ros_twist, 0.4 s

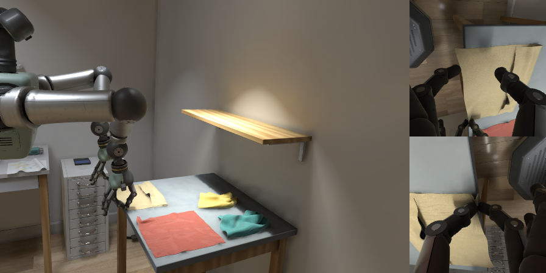R 428 -105 25, 13 5 -99, -99 -1 -13, 0, tips 0 -10 146, 23 78 145, 0 7 148, -23 78 145. L 424 109 67, 28 0 -96, 96 1 28, 48, tips 0 34 145, 23 -102 129, 0 -32 147, -23 -102 130. Base. Camera 240 -1187 560, 42 88 -22, 91 -42 7

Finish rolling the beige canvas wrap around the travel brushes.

right_twist: {linear: {x: 0.005, y: 0.001, z: 0.001}, angular: {x: 0.00, y: 0.00, z: 0.00}}
right_gripper: {position: 0.000}
right_thumb: {thumb_x: 0.000, thumb_y: 0.000, thumb_z: 0.000}
right_index: {index_x: 0.000, index_y: 0.000, index_z: 0.000}
right_middle: {middle_x: 0.000, middle_y: 0.000, middle_z: 0.000}
right_ring: {ring_x: 0.000, ring_y: 0.000, ring_z: 0.000}
left_twist: {linear: {x: 0.000, y: 0.000, z: 0.000}, angular: {x: 0.00, y: 0.00, z: 0.00}}
left_gripper: {position: 0.048}
left_thumb: {thumb_x: 0.000, thumb_y: 0.000, thumb_z: 0.000}
left_index: {index_x: 0.000, index_y: 0.000, index_z: 0.000}
left_middle: {middle_x: 0.000, middle_y: 0.000, middle_z: 0.000}
left_ring: {ring_x: 0.000, ring_y: 0.000, ring_z: 0.000}
cmd_vel: {linear: {x: -0.008, y: 0.000}, angular: {z: 0.000}}
